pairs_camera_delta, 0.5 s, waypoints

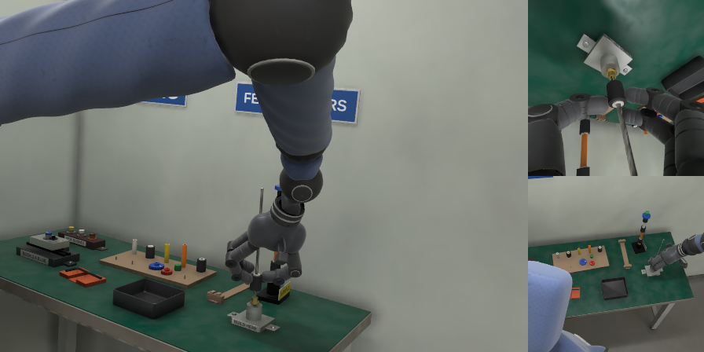R -17 209 1049, -31 76 57, -95 -25 -18, 16, tips 0 -20 158, 15 20 160, -15 17 159. Camera 441, 9 -99 -13

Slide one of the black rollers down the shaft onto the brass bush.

position x=-1 y=+13 z=+1 rotation rx=+0.0 ry=+0.2 rz=-0.1 grip=-3 thumb thumb_x=+0 thumb_y=+1 thumb_z=-1 index index_x=+0 index_y=-3 index_z=-1 middle middle_x=+0 middle_y=+0 middle_z=+0
